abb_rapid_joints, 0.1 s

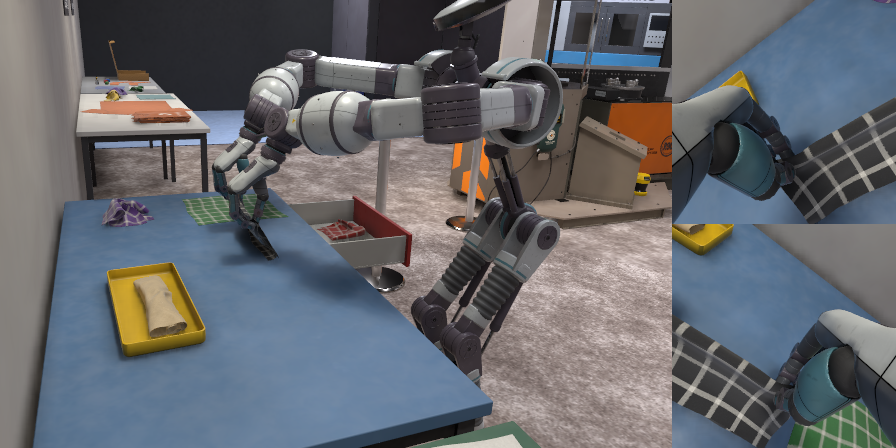R joints 122 42 -106 104 64 -66 70, 764 -123 954, -15 -2 -99, 99 1 -15, 0, tips 21 51 151, 28 69 154, 5 64 152. L joints 120 39 -104 103 64 -69 72, 766 96 953, -16 1 -99, -99 -1 16, 0, tips 24 -54 151, 31 -72 154, 6 -68 152. Torso joints 453. Base. Camera 1093 1460 1433, -36 -88 -33, -93 36 4
T_ROB_R: MoveAbsJ [121.8,41.8,-105.7,104.3,64.0,-66.2,69.6], vmax, fine, tool0;
T_ROB_R: g_MoveTo 0.0;
T_ROB_R: Set_thumb [20.7,51.3,151.5];
T_ROB_R: Set_index [27.8,68.6,153.9];
T_ROB_R: Set_middle [5.3,63.7,152.0];
T_ROB_L: MoveAbsJ [120.4,38.8,-103.9,103.0,63.6,-68.6,71.8], vmax, fine, tool0;
T_ROB_L: g_MoveTo 0.0;
T_ROB_L: Set_thumb [23.6,-53.8,150.7];
T_ROB_L: Set_index [31.1,-72.0,154.4];
T_ROB_L: Set_middle [6.3,-68.1,152.2];
Set_torso [453.2];
Set_base [0.0,0.0,0.0];

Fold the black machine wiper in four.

T_ROB_R: MoveAbsJ [121.5,40.8,-105.7,101.4,66.8,-65.9,67.1], vmax, fine, tool0;
T_ROB_R: Set_thumb [25.1,77.2,139.6];
T_ROB_R: Set_index [28.6,49.3,145.8];
T_ROB_R: Set_middle [6.0,58.5,149.3];
T_ROB_L: MoveAbsJ [120.7,37.7,-104.5,100.2,66.5,-68.0,69.7], vmax, fine, tool0;
T_ROB_L: Set_thumb [24.9,-76.0,140.8];
T_ROB_L: Set_index [29.4,-52.2,146.3];
T_ROB_L: Set_middle [6.1,-63.3,150.0];
Set_torso [451.6];
Set_base [0.1,0.0,0.0];
